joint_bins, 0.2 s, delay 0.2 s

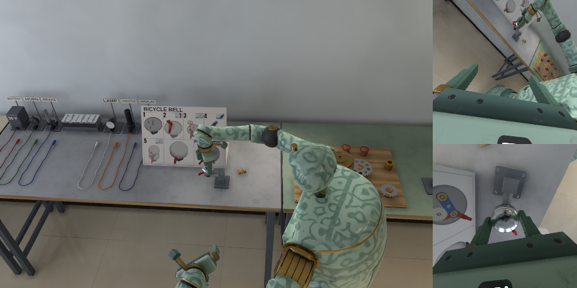R joints 95 20 -82 49 -135 113 126, 646 -207 96, -1 0 -100, -71 70 0, 58. L joints 20 63 37 125 -100 117 -28, 361 323 311, 37 -72 -59, -64 -66 40, 110. Torso joints 290. Base. Camera -73 882 1433, 38 -63 -67, -88 -48 -5

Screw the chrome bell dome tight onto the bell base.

126 128 132 127 124 131 165 157 128 128 128 128 128 128 128 255 128 128 128 128
